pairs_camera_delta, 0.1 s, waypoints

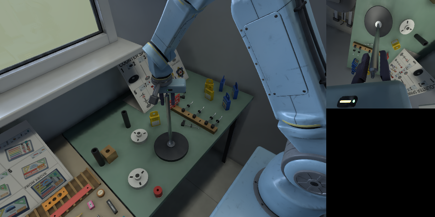R 4 -25 690, 8 73 68, -99 1 10, 26. Base. Camera 738, -8 -72 -69

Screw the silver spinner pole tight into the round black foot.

position x=+3 y=+6 z=-7 rotation rx=-4.0 ry=-35.9 rz=-34.2
